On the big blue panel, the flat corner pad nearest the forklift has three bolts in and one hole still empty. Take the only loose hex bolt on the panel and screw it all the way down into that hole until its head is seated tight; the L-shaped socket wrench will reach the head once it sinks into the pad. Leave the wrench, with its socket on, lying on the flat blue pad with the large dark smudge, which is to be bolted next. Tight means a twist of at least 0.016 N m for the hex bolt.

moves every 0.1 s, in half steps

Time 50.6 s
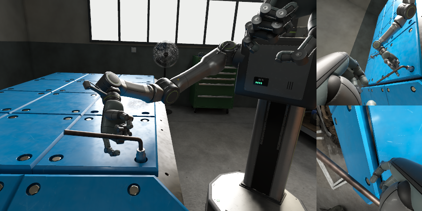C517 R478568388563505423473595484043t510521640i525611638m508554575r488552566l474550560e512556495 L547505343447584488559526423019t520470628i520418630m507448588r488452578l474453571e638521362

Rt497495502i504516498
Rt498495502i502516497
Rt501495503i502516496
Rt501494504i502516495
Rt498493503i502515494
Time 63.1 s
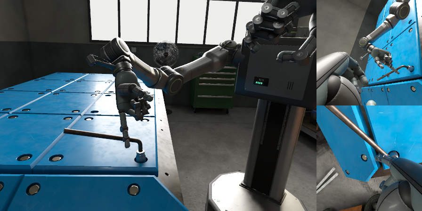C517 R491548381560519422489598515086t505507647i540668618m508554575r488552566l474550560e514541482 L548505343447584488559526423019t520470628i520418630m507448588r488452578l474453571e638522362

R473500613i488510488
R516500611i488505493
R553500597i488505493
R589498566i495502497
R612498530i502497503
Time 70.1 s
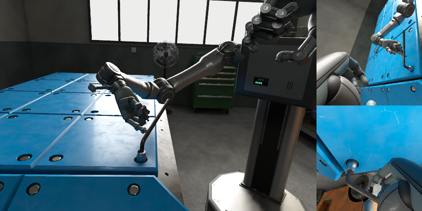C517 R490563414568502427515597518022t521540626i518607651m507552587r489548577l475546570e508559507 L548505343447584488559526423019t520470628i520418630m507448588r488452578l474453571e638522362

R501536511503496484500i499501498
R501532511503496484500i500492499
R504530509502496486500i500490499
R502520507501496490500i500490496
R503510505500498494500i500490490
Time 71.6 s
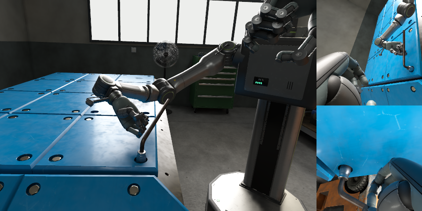C517 R490570416570495429527594520000t522553621i523568623m507552584r489548574l475547567e508559506 L548505343447584488559526423019t520470628i520418630m507448588r488452578l474453571e638522362

R513496491508500502500i497510507m500500503r500501504l500500502
R523494484511500505500t499484506
R530492477515500506500m500500502r500500502l500500502
R534492475515500506500i500501500
R534492477513500504500
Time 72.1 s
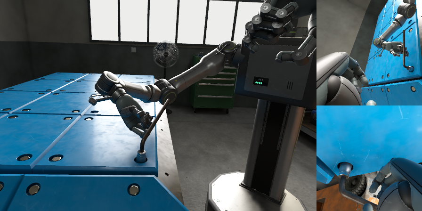C517 R494570412570503429524593528013t521534628i521578630m508552588r489548579l475546571e510559502 L548505343447584488559526423019t520470628i520418630m507448588r488452578l474453571e638522362

R532494482510500503500
R529496487
R523496492
hold
hold
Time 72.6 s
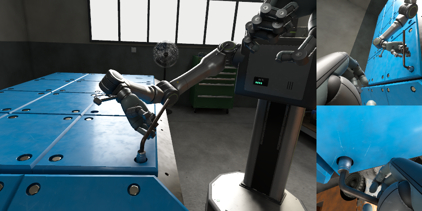C517 R499570409570506429523592531013t521534628i521578630m508552588r489548579l475547571e512561500 L548505343447584488558526423019t520470628i520418630m507448588r488452578l474453571e638522362

hold
Rt500501500i500499500
Rt500504500i500496500
Rt500505500i501495500
Ri501495500
Ri501495500
Ri500495500
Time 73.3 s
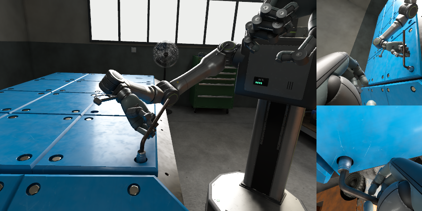C517 R499570409570506429524592531004t521539628i522571630m508552588r489548579l475547571e512561500 L548505343447584488559526423019t520470628i520418630m507448588r488452578l474453571e638522362

Rt500501500i500495500
Rt500502500i500495500
Rt500504500i500500499
Rt500504500i500501499
Rt501505497i502493496m500500499r499500499l500500499
Rt501513492i503483491m500500496r499500496l500500497
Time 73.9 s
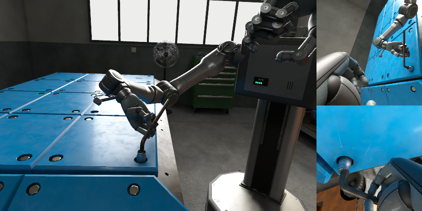C517 R499570409570506429524592531001t521542628i522570630m508552588r488548579l475547571e512561500 L548505343447584488559526423019t520470628i520418630m507448588r488452578l474453571e638522362

Rt503520487i505476485l501500497
Rt502521487m500500496r500500496l501501497
Rt502521488i500477484m500500496r500500497l501501497
Rt504520489i504477486m500500496r500500497l501501497
Rm500500496r500501497l500500497
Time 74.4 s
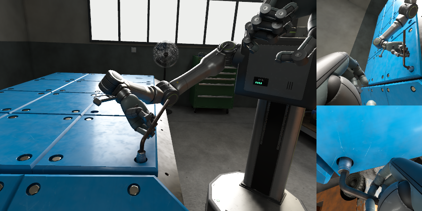C517 R499570409570506429524592531000t520544627i522567629m508552581r488548573l475548565e512561500 L547505343447584488559526423019t520470628i520418630m507448588r488452578l474453571e638522362

Ri505478486m500500496r500501497l500500497
hold
R503496503498500499500m500500497r500501497l500501497
R498498506495500496500
R495500509493498494500m500501498r500501498
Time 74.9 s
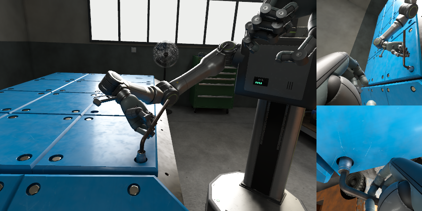C517 R499570409570505429524592530000t520544627i522567629m508552576r488549568l474549561e512561500 L547505343447584488559526423019t520470628i520418630m507448588r488452578l474453571e638522362

R495500509493498494500
R496498507495498496500m500501499r500502499l500501499
R499492504
R501488502500500500500
R502484501502500499500
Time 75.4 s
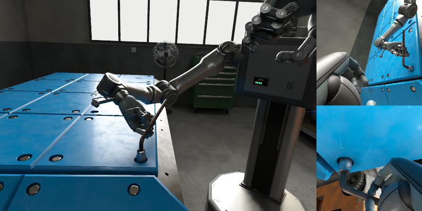C517 R498570410571500430527592527000t520544627i522567630m508553575r488551567l474550560e511561501 L547505343447584488559526423019t520470628i520418630m507448588r488452578l474453571e638522362

R502482499
R502482499
R504480501
R503480503
R503482503
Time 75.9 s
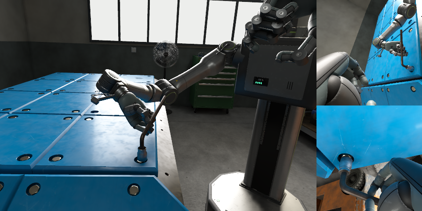C517 R497566410571500430527592528000t520544627i522567630m508553575r488551567l474550560e511559500 L547505343447584488559526423019t520470628i520418630m507448588r488452578l474453571e638522362

hold
hold
hold
R505478504500504500500
R504460509499510502500
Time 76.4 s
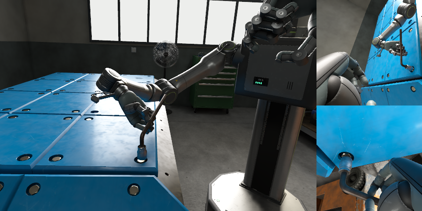C517 R498565410570500429528592528000t520544627i522567630m508553575r488551567l474550560e510559501 L547505343447584488559526423019t520470628i520418630m507448588r488452578l474453571e638522362

R484446527502520507500
R459446547505526512500
R429454567510530515500
R410466580513532520500
R402478592514532523500 L501498502
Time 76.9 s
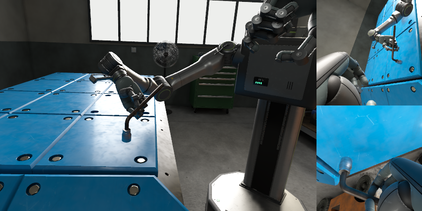C517 R484556421554512417524593528000t520544627i522567630m508553575r488551567l474550560e505557513 L547505343447584488558526423019t520470628i520418630m507448588r488452578l474453571e638522362

R404486599516530525500
R414498608519526528500
R423506613521522529500
R432512620523518530500
R437516623525516530500
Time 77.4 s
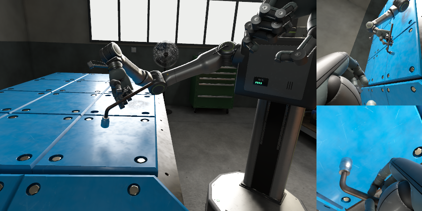C517 R465558444534533412511592538000t520544627i522567630m508553575r488551567l474550560e498554533 L547505343447584488558526423019t520470628i520418630m507448588r488452578l474453571e638522362

R445514626527512531500
R450512627527510531500
R456512629529508529500
R460514632529508529500
R466516632530506532500
